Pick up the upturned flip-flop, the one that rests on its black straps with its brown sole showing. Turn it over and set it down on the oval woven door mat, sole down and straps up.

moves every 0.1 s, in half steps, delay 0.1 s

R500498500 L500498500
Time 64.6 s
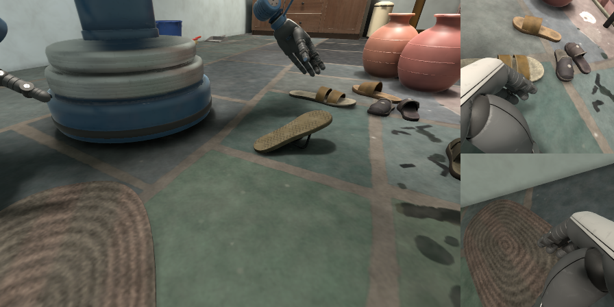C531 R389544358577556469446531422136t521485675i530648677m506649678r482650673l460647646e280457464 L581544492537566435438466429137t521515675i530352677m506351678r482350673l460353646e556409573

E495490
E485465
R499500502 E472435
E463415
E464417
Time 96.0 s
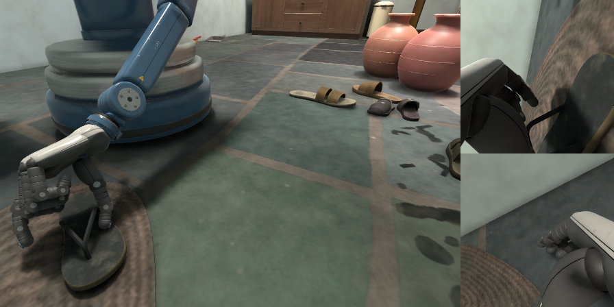C531 R353550351562555444422531445136t521484675i530649677m506649678r482650673l460647646e290464491 L421587329517575437585521548072t520502675i522380678m509438605r486442593l470445584e469477459

Lt508497501
Lt508495500
Lt508494500l501500500
Lt508493501
Lt508492501
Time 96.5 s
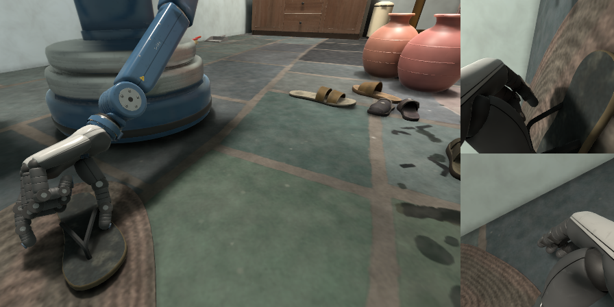C531 R354550351562555444422531445136t521484675i530649677m506649678r482650673l460647646e290464490 L422587329518576437585520548067t521497676i522380678m509438605r486443594l470444584e470477460

Lt508491501
Lt508490501
Lt508489501
Lt508488501
Lt508488501
Lt507488500
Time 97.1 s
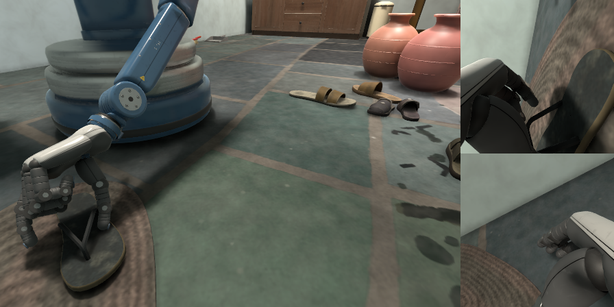C531 R353550351562555444422531445136t521484675i530649677m506649678r482650673l460647646e290464491 L422587329518576437585519548064t521494676i522380678m509438605r486443594l470444584e470477460

Lt507489500
Lt507489500
hold
hold
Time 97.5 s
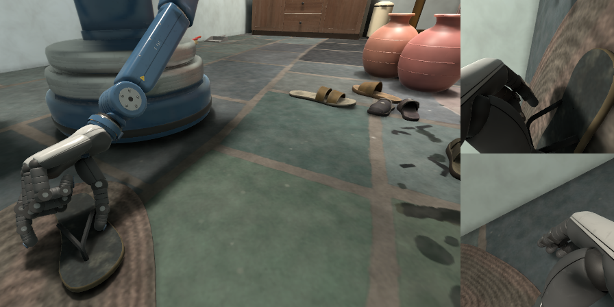C531 R353550351562555444422531445136t521484675i530649677m506649678r482650673l460647646e290464491 L422587329518576437585520548058t521487676i522380678m509438605r486443594l470444584e470477460

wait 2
L498500499t507496501
Lt507497501
L498498499t507498501
Le502496489
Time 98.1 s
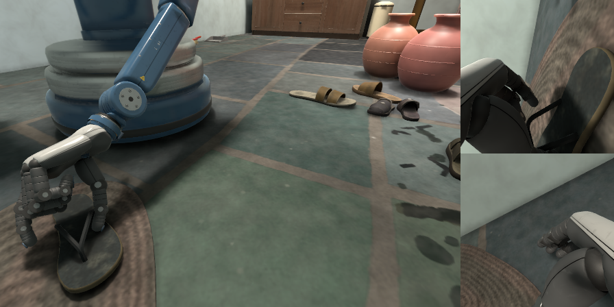C531 R353550351562555444422531445136t521484675i530649677m506649678r482650673l460647646e290464491 L422587329518576437585520548055t522485677i522380678m509438605r486443594l470444584e470477460

Lt506500500
Lt506501500
L497500501
L497498501t505502500
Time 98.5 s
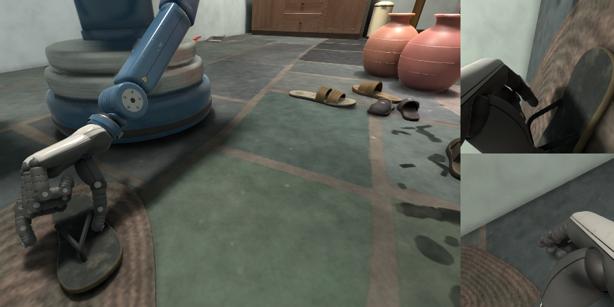C531 R353550351562555444422531445136t521484675i530649677m506649678r482650673l460647646e290464491 L422587329517575437585521548055t522485677i522380678m509438605r486443594l470444584e471477460

Lt505502500
Lt505503500
L499494502
L499484506t504504500
L499470513
L500458519t500502500
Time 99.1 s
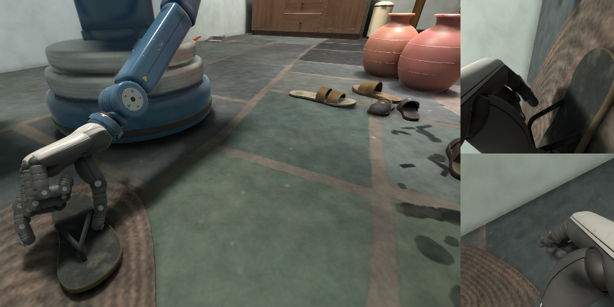C531 R353550351562555444422531445136t521484675i530649677m506649678r482650673l460647646e290464491 L422586329517575437585521548058t525488677i522380678m509438605r486443594l470444584e472478461

L501444522t496499500
L503436527
L508424530t496498500
L516416532t498498500
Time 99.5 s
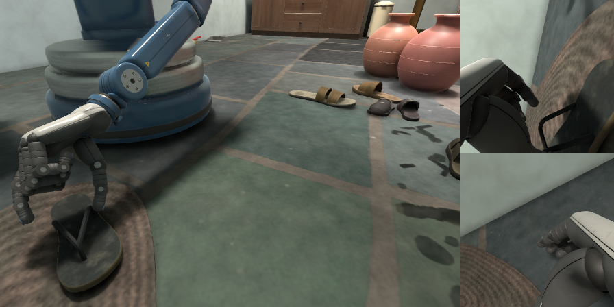C531 R353550351562555444422531445136t521484675i530649677m506649678r482650673l460647646e290464491 L422576334517576437585522548059t523489677i522380678m509438605r486443594l470444584e481481470

L526414534t499499500
L534418529
L534430525e557494534
L528442519
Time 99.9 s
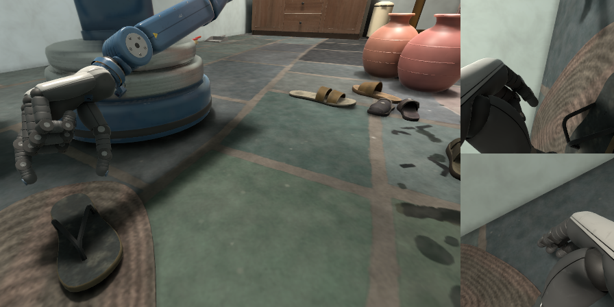C531 R353550351562555444422531445136t521484675i530649677m506649678r482650673l460647646e290464491 L426559341517575437585522548058t521488677i522380678m509438605r486443594l470444584e496481480

L523454516
L519464511
L514476508
hold
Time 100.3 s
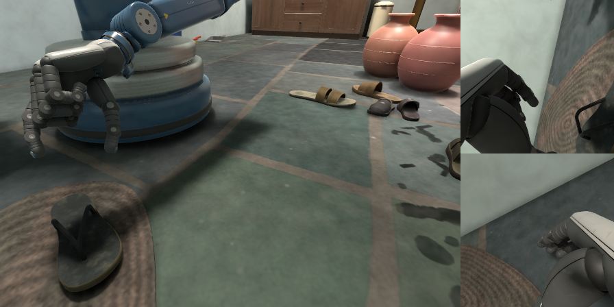C531 R353550351562555444422531445136t521484675i530649677m506649678r482650673l460647646e290464491 L431550344516575436585522548058t521488677i522380678m509438605r486443594l470444584e504480485

hold
hold
hold
hold
